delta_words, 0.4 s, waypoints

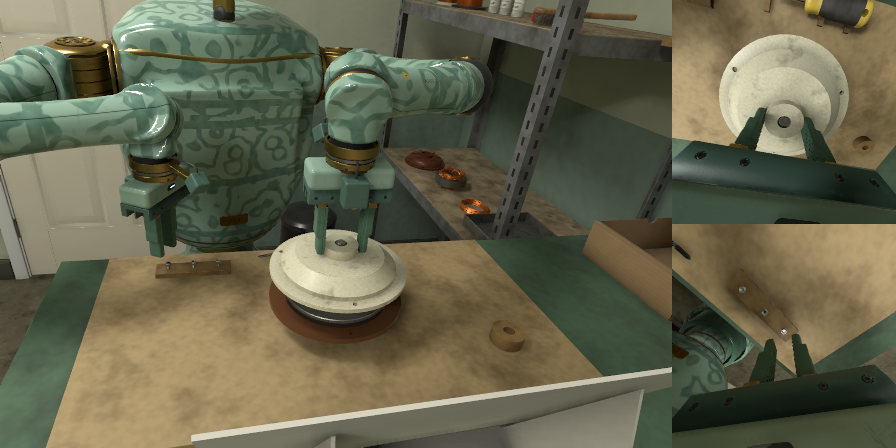R -242 405 620, 0 100 0, -27 0 -96, 23. L 37 330 543, 0 100 0, 98 0 22, 50. Base. Camera 471, 4 48 87, 100 -9 0

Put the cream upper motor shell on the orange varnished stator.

R right 0 L down 9 close 10 B500500500
